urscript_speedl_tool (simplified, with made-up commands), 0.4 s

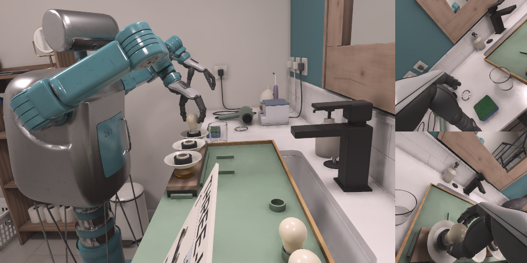R -38 211 900, 0 100 1, 81 0 -59, 53, tips 15 13 124, 24 81 126, 6 80 125. L -3 141 1178, 0 100 0, -99 0 11, 96, tips 15 12 123, 21 -106 124, 4 -106 125. Base. Camera 368, -3 28 96, 100 9 0

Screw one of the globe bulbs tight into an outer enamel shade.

right: speedl(in_tool([-0.001, 0.000, 0.001, 0.00, -0.01, -1.88]), a=5)
right: rq_move(116)
right: set_thumb([0.000, 0.000, 0.000])
right: set_index([-0.001, -0.002, 0.000])
right: set_middle([0.003, 0.000, 0.000])
left: speedl(in_tool([0.000, 0.000, 0.000, 0.00, 0.00, 0.00]), a=5)
left: rq_move(0)
left: set_thumb([0.000, 0.000, 0.000])
left: set_index([0.000, 0.000, 0.000])
left: set_middle([0.000, 0.000, 0.000])
set_base([0.000, 0.000, 0.000])
